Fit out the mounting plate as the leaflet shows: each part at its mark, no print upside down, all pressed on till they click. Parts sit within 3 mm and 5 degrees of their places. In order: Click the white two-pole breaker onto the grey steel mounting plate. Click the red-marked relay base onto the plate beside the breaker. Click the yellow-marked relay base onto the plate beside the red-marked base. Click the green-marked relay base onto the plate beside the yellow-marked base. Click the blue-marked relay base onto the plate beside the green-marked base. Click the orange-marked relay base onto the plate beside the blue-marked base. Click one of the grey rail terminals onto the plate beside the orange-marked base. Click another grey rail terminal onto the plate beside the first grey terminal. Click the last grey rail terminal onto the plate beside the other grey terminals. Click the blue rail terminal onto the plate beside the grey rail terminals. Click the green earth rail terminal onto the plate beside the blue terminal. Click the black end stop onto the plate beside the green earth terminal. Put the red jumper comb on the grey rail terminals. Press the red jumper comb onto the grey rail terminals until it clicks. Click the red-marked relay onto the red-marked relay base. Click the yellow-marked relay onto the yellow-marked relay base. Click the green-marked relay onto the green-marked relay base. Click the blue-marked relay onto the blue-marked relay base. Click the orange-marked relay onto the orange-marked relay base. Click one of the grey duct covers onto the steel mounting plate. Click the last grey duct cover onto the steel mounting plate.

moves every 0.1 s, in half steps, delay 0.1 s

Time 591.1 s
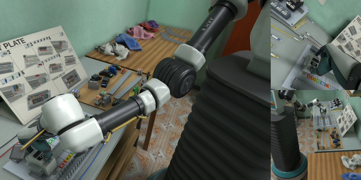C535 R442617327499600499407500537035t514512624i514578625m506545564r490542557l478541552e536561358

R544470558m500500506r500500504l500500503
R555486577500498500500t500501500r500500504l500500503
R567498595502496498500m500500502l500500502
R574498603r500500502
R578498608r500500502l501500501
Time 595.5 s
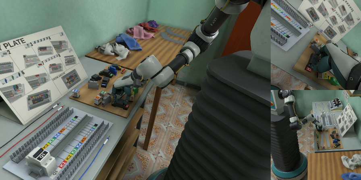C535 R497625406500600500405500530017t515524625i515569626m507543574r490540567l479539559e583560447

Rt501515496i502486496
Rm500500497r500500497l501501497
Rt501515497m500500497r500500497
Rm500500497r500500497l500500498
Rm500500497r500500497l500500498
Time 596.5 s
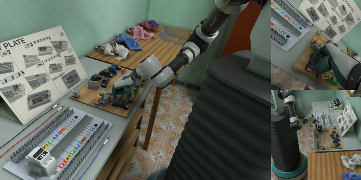C535 R497625406500600500405500530016t515524624i515567625m507543565r490540558l479540552e583560447

R495452489m500501498r499501499l500501499
R486438478500500500500
R473442459
R457456440500502500500t501514497i502486496m500501500r500501499
R441476419500504500500
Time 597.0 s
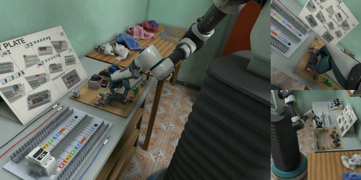C535 R493613400500600500405500531017t516525624i515567625m507544563r490541557l478542551e577559449

R431490403500504500500
R426496395500504500500
R424496394500504500500
R424498394500504500500
R424498394500504500500
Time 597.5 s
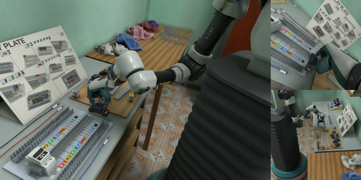C535 R475611376500600500406500534017t516524624i515567625m507545563r490542556l478542551e568578412

R426496397500504502500
R426496397498504502500
R427500399498504502500
R429508401
R438526412500504502500
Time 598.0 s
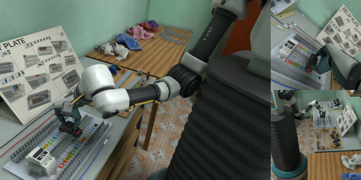C535 R456612349501600499407501538017t516524624i515567625m507545563r490542556l478542551e551575380

R450542430
R467544452
R481532472498502502500
R493516489
hold
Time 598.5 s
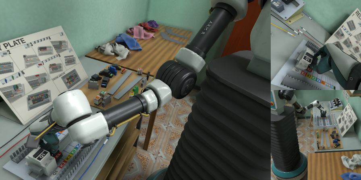C535 R445621335500600499408501539017t516524624i515567625m507545563r490542556l478542551e539566364

hold
hold
hold
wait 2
R504496502
hold
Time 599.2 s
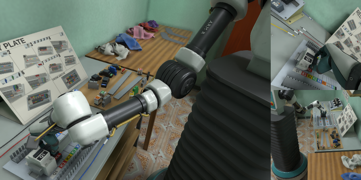C535 R445621335500600498408501539017t516524624i515567625m507545563r490542556l478542551e539566364

hold
hold
R504498496500498500500
R505502495502496500500
R504510496
R502514498500498500500
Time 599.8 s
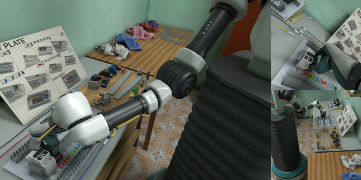C535 R446622335500600499407500538017t516524624i515567625m507545563r490542556l478542551e539566364

R502516500
R502516500
R504520500
R506526501
hold
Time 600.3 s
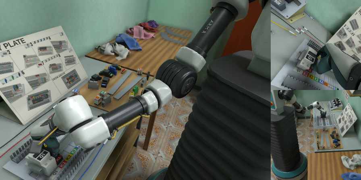C535 R445624335499600498407500537017t515524624i515566625m507545563r490542556l478542551e539565364

hold
R506518501t501511498i502490498r500501500
R506510501t500504499i500497499
R506504501t500499500i500501500r500499500
R506498501t500497500i500503500r500499500
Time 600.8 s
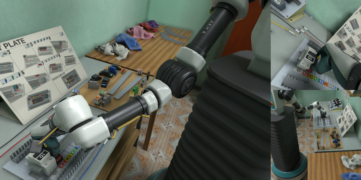C535 R445625335500600498407500537018t515523624i515566625m507545563r490543556l478542551e539565364

R503486506502494500500t500495500i500505500
R498474516500486500500t500483500i500520500m500499505r500500503l500499501
R490458533500472500500t500474500i500530500m500499506r500499504l501498505
R486454549500456500500t500475500i500530499m500500506r500499507l500499504
R481466562500442500500t500482498m500500506
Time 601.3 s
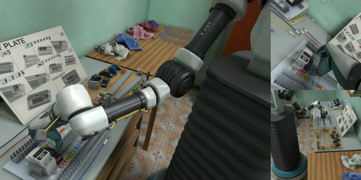C535 R444619339500600499403501524054t515501625i515594625m507544568r490541560l479540554e540568368

R475482572500432500500m500499505r500500504l500500502
R473492577500426502500
R473494577500424502500r500500502
R472496579500424500500l500500502
R473494575500426500500
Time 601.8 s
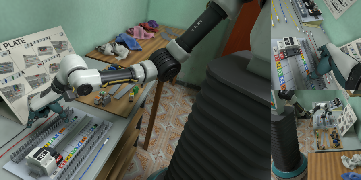C535 R437617358500600500407500463071t515488623i515605624m507543574r490541565l478540557e535569393

R476494568500434502500
R479494556498448502500l501500501
R487496539500464500500
R493496523500476500500l501499501
R501496510
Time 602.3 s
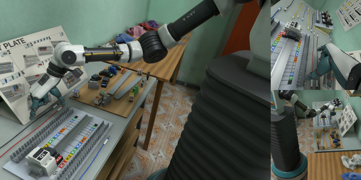C535 R431616372500600500434500425072t515488623i515605624m507543574r490540566l479540559e524559408

hold
hold
R502496500500500500500
hold
hold
hold
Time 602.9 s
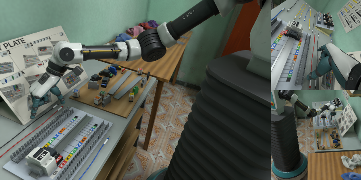C535 R431616373500600500436500423072t515488623i515605624m507543574r490540566l479539560e522558409

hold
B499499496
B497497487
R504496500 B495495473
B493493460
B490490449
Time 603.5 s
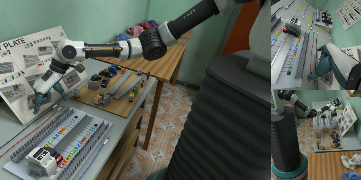C535 R432616382500600500433500426072t515488623i515605624m507543574r490540566l479539560e525558414

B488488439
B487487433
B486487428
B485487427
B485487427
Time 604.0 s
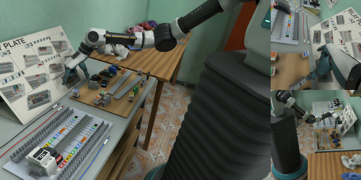C535 R444616432500600500418500443072t515488623i515605624m507543574r490540566l479539560e542558441

B486487430
B488488437
B489490446
B491492456
B494494468
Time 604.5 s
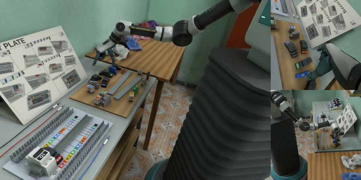C535 R470616479500600500406500465072t515488623i515605624m507543574r490540566l479539560e567558464

B497496482
hold
hold
hold
hold
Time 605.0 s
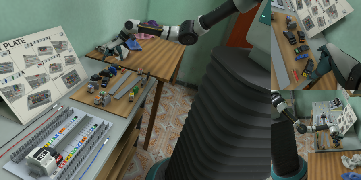C535 R478616490500600500404500471072t515488623i515605624m507543574r490540566l479539560e574558468

hold
hold
hold
hold
hold
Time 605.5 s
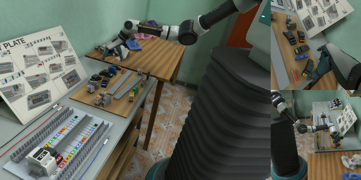C535 R478616490500600500404500471072t515488623i515605624m507543574r490540566l479539560e574558468

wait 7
R510514503500502500500t500504501i500498501
R517532510t500507502i500495502
R520542515500504500500
R518540514t500503501
R513534508t500508501i500496501r500500499l500500499
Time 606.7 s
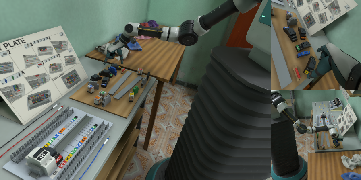C535 R480622492500600500404500473063t515494624i515600626m507543574r490540566l479539560e574558468

R508526501t500501500i500500499r500499500l499500500
R502516498t500507501i500495501r500500499l500500499
R502510498t500497499i500503499r500500501l500500501
R500502498t500505501i501500500r500500499l501500500
Rt500514501i500492501m500500497r500500497l501501498
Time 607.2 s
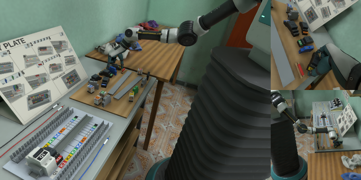C535 R481629493500600500404500473054t515499625i515592627m507543574r490540566l479539559e573559467

Rt500518501i500487501l501500497
Rm500500497r500500497l501500497
Rt501517501m500500497r500500497l500500498
Rt501523500i501485501m500500497r500500497l500500498
Rt501525500i501483501m500500497r500500497l500500498
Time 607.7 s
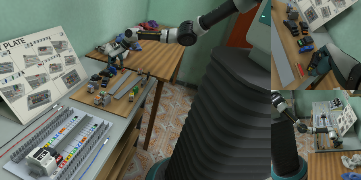C535 R481629493500600500404500473051t515500625i515590628m507543570r490540562l479539556e572559467

Rm500500497r500500497l500501498
Rm500500497l500501498
hold
Rm500501498r500501498l500501498
hold
R502496498
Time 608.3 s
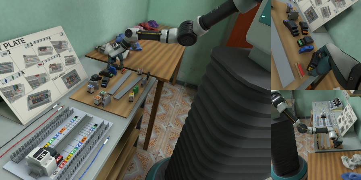C535 R481629493500600500404500473051t515501625i515589628m507544564r491540557l478541552e573559467

R502486498m500501499r499502499l500501499
R502470498
R502448496500502500500
R503432490500504500500
R501434474500512500500
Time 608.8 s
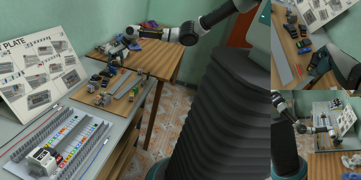C535 R481623493500600500403500474052t515501625i515589628m507545563r490542556l478542551e575559468

R500448452500522500500
R499470423500536500500
R500488399500548500500
R498496383500556500500
R497496375500562500500
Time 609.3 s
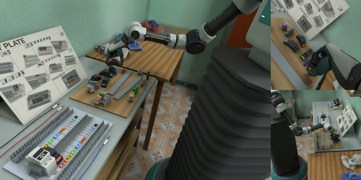C535 R481615476500600500400500503052t515501625i515589628m507545563r490542556l478542551e583567462

R497496371500564500500
R497496373500562500500
R497498389500554498500
R497498407500544498500
R500498434500532498500
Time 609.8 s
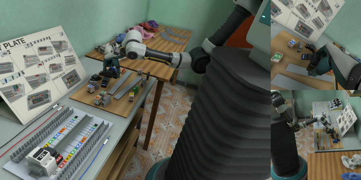C535 R481614446500600499415500552052t515501625i515589628m507545563r490542556l478542551e581576428

R499496460502520500500
R500498480
R501496492500502500500
hold
hold
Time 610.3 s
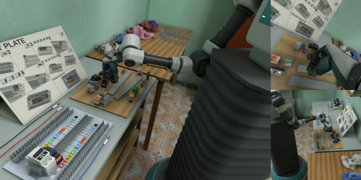C535 R480614439500600500422500563052t515501625i515589628m507545563r490542556l478542551e579574417

hold
B502503502
B507510508
Rt502525500r500501500 B513521517
B519532526
B525542533
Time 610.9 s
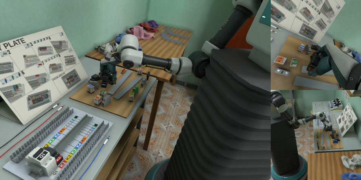C535 R477614431500600499420500560052t515501625i515589628m507545563r490543556l478542551e576574411

B529549538
B531552542
B531553543
B529551541
B527547537
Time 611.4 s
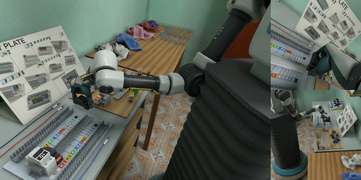C535 R457614381500600500412500548052t515501625i515589628m507545563r490543556l478542551e559574377

B524539532
B519530525
B512520516
B505509507
hold
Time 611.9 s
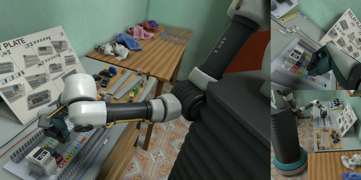C535 R448614343500600501408500538052t515501625i515589628m507545563r490543556l478542551e550575351

hold
hold
R499498494
hold
hold
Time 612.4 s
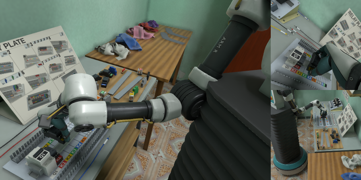C535 R448614344500600500408500538052t515501625i515589628m507545563r490543556l478542551e549574350

hold
hold
R502528498500500502500
R503558492500500504500
R503558492
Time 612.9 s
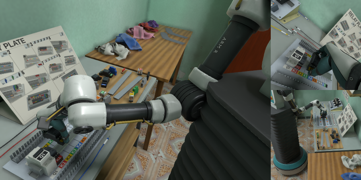C535 R448616343500600500408500538052t515501625i515589628m507545563r490543556l478542551e549574350

R501534494498500502500
R502514498
hold
hold
R502496498
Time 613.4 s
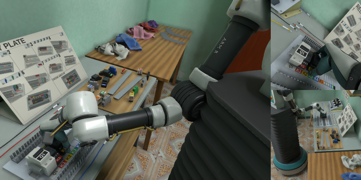C535 R448626342499600499408499538052t515501625i515589628m507545563r490543556l478542551e550575351

hold
R501498494502500502500t501528499i500482500
R497502490504498502500i501481500
R497508490504498500500
R499512494504498500500
R500514498
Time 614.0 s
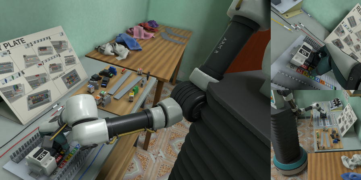C535 R448627341498600501407498537052t515500625i516589628m507545563r490543556l478542551e550574349

R502516498
R502518500
R504524500t502530499
R504526498
R504526498
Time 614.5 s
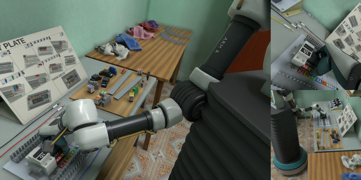C535 R447629341497600502407496537052t515499625i515588628m507545563r490543556l478542551e549574349

Rt502529500i502481500
hold
R506524499500500498500
R506522499t501522501i501486501
R506516499t500508501i500496501
R506510499t500499500i500502500
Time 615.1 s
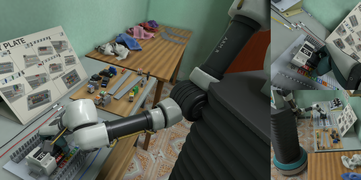C535 R447630341497600501407497537053t514498625i515587628m507545563r490543556l478542551e549574350

R506504499t500497500i500503499
R504496498t500495500i500503500
R504482500t501491498i501509498m500499505r500498504l500498504
R505468507i501514496m500499506r500499503l500499503
R507450523t501496499m500500506r500498506l501498506
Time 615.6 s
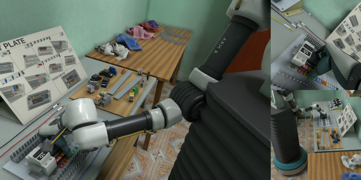C535 R447628341498600501407497537065t514491624i515595627m507544566r490542558l478541553e549574350

R511438546i500507498m499500506r500500504l501500503
R516446572500498500500r500500504l500500503
R519462597m500499503r500500502l500500502
R523480613500498498500r500500502
R524490620m500500501r500500502
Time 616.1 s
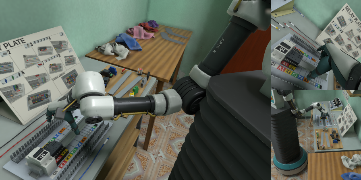C535 R451617358497600501407497536072t515488623i515605624m506544573r490541564l478540558e553577361

R524496622500498498500l501500501
R524496624r500499501
R524496624500498500500r500499501l500499501
R524496622
R526496624500498500500
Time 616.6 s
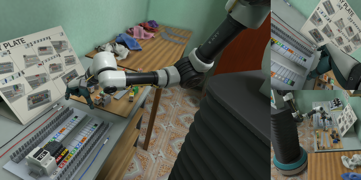C535 R456617390498600501406498535072t515488623i515605624m506544574r490540566l479539559e559574393

R524496624
R523496626500498500500
R524496624
R524496622500498500500
R524498624
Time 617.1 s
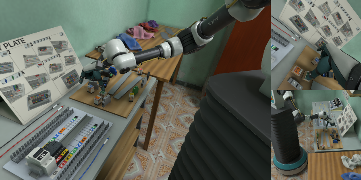C535 R462617422498600500406498533072t515488623i515605624m506544574r490540566l478539560e564554426

R524496624500498498500
R524496624
R522496623
R522496617500498500500
R520500603
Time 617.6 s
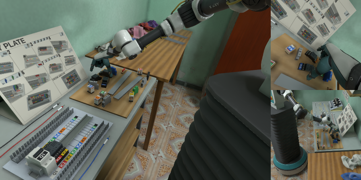C535 R468617455500600500405500532072t515488623i515605624m506544574r490540566l478539560e563530441

R518504587
R513510558
R510514533
R507510511
hold
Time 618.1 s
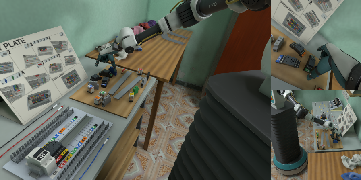C535 R471620472499600500405499531072t515488623i515605624m506544574r490540566l478539560e560530441

hold
hold
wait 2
R501492492
hold
hold
